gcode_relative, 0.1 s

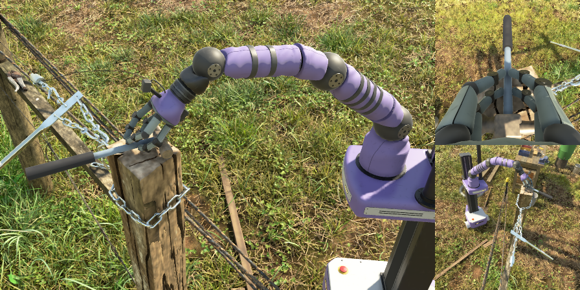R 762 376 1294, 67 36 -64, 47 -88 0, 3, tips 18 -10 146, 18 10 147, -18 13 143, -18 -13 143. Camera 468 1170 1917, 10 -78 -61, -99 -11 -1

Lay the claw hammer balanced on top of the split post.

G91 G1 X0.2 Y-0.6 Z-0.7 A0.0 B0.0 C0.0 S3.5
